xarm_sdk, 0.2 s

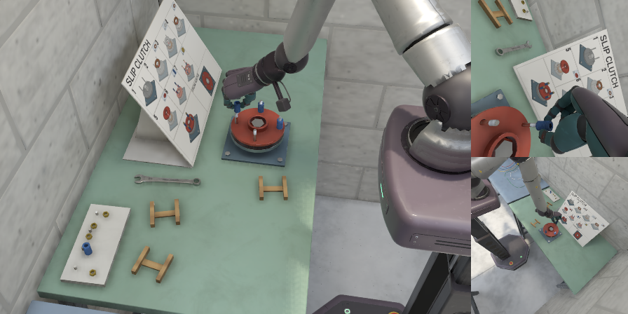R 476 -328 988, 13 -40 -91, 95 30 1, 6, tips 15 31 124, 16 57 125, 7 45 64, -10 42 58, -22 41 52. Base. Camera 308 679 1875, 11 -68 -73, -99 -16 0
arm.set_servo_cartesian([476.1, -327.8, 987.6, 179.3, 24.7, 107.0])
arm.set_gripper_position(50)
arm.move_thumb(15.2, 30.5, 124.4)
arm.move_index(15.9, 57.3, 125.4)
arm.move_middle(6.6, 45.0, 64.1)
arm.move_ring(-9.8, 41.9, 57.8)
arm.move_little(-21.9, 41.5, 52.2)
base.move(0.0, 0.0, 0.0)

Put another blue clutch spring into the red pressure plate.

arm.set_servo_cartesian([476.2, -327.4, 981.7, 178.6, 24.4, 106.7])
arm.set_gripper_position(0)
arm.move_thumb(17.2, 39.5, 122.4)
arm.move_index(16.9, 51.3, 124.4)
arm.move_middle(6.6, 44.4, 64.5)
arm.move_ring(-9.9, 42.0, 57.7)
arm.move_little(-21.4, 41.1, 52.4)
base.move(-0.1, -0.1, 0.0)
